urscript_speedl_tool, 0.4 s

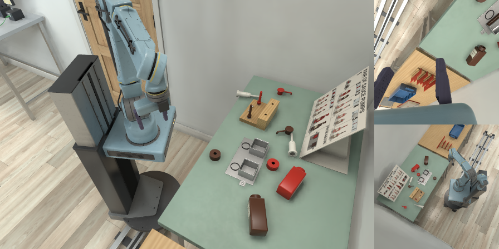R -102 575 595, 6 100 -2, 91 -5 40, 72. Base. Camera 925, -3 72 70, 100 4 0

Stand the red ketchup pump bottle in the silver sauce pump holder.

speedl(in_tool([-0.135, 0.242, 0.027, 0.01, -0.05, 0.54]), a=5)
rq_move(0)
set_base([0.000, 0.000, 0.000])
